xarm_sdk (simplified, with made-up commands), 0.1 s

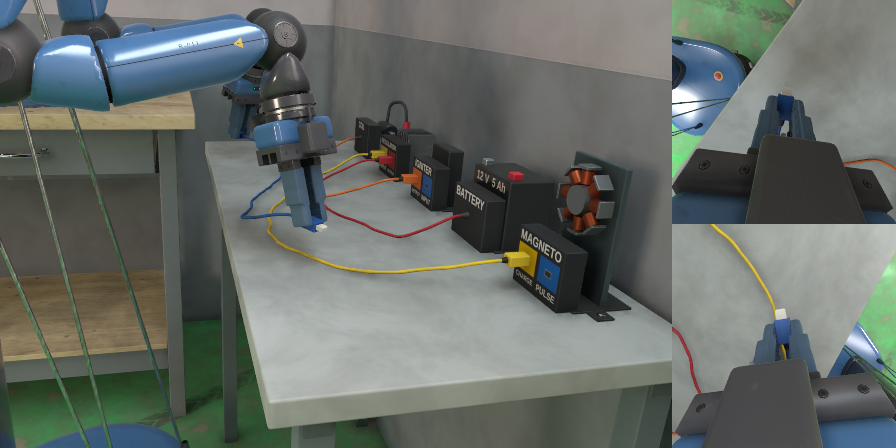R 390 -223 905, 16 -28 -95, -86 -52 1, 16. L 360 358 904, -19 24 -95, 87 49 -5, 16. Base. Camera 222 -982 1162, 25 91 -33, 97 -25 4
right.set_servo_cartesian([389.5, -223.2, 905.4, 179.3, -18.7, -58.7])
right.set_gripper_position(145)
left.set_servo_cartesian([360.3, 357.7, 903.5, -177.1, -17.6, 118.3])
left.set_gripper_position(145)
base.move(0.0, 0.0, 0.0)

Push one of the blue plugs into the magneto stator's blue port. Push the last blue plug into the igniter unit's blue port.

right.set_servo_cartesian([419.4, -250.6, 907.1, 179.4, -18.2, -49.8])
right.set_gripper_position(0)
left.set_servo_cartesian([377.6, 333.3, 903.4, -176.3, -15.1, 109.1])
left.set_gripper_position(0)
base.move(0.2, 0.0, 0.0)
